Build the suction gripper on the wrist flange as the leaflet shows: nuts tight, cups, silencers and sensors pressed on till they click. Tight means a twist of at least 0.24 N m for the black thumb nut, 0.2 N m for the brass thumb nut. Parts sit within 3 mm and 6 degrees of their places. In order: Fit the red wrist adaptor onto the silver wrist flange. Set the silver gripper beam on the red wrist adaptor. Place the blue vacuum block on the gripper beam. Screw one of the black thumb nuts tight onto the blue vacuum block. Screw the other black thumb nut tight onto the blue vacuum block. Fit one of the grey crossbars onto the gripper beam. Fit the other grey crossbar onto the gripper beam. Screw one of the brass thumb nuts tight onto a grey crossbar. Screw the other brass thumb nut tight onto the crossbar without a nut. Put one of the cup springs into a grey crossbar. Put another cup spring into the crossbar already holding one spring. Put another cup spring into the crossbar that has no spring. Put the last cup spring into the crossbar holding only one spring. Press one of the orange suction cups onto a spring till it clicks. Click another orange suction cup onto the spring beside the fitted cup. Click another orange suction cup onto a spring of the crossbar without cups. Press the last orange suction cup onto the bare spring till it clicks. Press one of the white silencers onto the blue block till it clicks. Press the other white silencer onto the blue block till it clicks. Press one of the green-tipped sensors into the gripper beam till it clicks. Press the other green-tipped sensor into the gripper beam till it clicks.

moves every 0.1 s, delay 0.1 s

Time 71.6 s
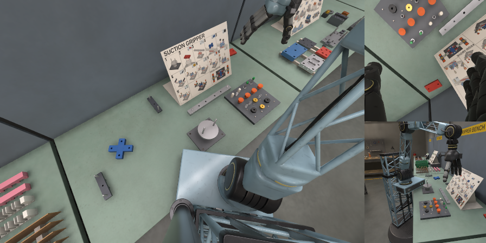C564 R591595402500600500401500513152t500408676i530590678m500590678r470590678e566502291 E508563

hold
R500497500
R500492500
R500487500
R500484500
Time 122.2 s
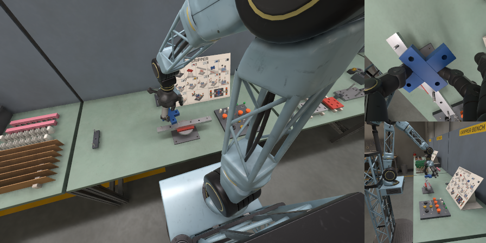C554 R485643365499600501535500594044t500465675i530595676m500532677r470594676e529500289 E483554

R545491491499513499500
R532504494500509499500
R519515497
R508516500
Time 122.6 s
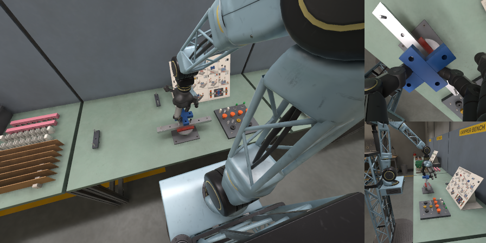C554 R501642362499600501549500587044t500465675i530595676m500532677r470594676e536499279 E483554

R503507500
hold
R500499500
hold
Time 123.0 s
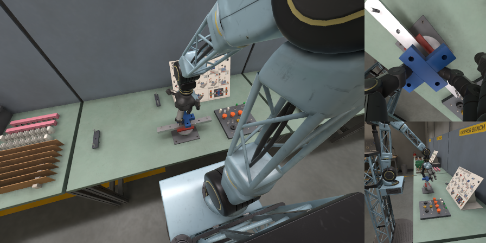C554 R503646362500600500549500587044t500465675i530595676m500532677r470594676e535499281 E483554

hold
hold
R499500499
R499502499500500499500
R499504499
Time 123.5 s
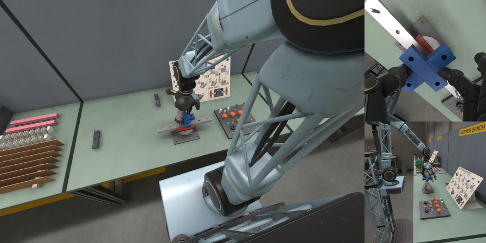C554 R503646362500600500549500587044t500465675i530595676m500532677r470594676e535499282 E483554

R500504500
R500504500
R500504500
R500505500
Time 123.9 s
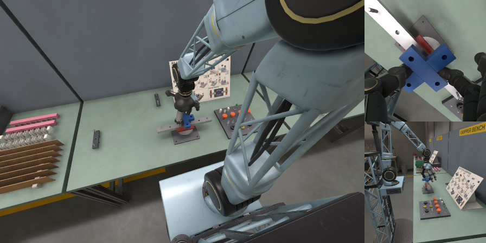C554 R503648361501600500549499587044t500465675i530595676m500532677r470594676e534499283 E483554

R501505500
R501505500
R500504500
R500504500
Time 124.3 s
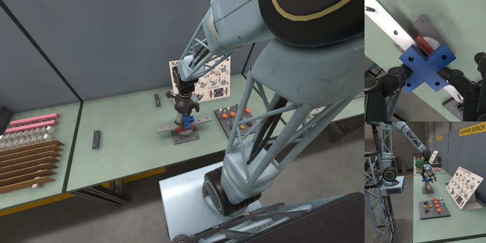C554 R503650361501600500549499587044t500465675i530595676m500532677r470594676e533499285 E483554

R500504500
R500505500
R500505500
R500505500
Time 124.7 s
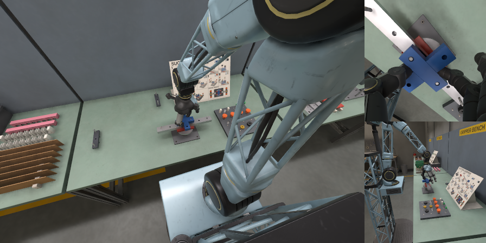C554 R503653361501600500549499587044t500465675i530595676m500532677r470594676e533500287 E483554

R500504500
R500504500
R500504500
R500503500
